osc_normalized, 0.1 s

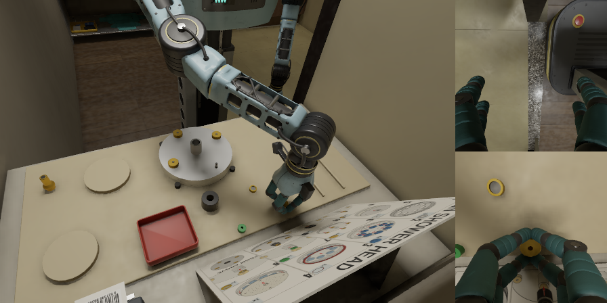R 588 -62 837, 0 0 -100, 3 100 0, 0, tips 19 -6 131, 19 7 131, -19 5 131, -19 -8 131. L 0 311 577, 0 0 -100, 0 -100 0, 112, tips 19 66 131, 19 -66 131, -19 -66 131, -19 66 131. Base. Camera 818 -359 1358, -60 33 -73, 41 91 8

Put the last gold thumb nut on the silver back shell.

[-0.022, -0.011, 0.054, 0.006, 0.001, 0.070, 1.00, 0.000, 0.000, 0.000, 0.000, 0.006, 0.005, 0.000, 0.006, 0.004, 0.000, -0.006, 0.003, 0.000, 0.000, 0.000, 0.000, 0.000, 0.000, -1.00, 0.000, 0.000, 0.000, 0.000, 0.000, 0.000, 0.000, 0.000, 0.000, 0.000, 0.000, 0.000, 0.000, 0.000, 0.000]
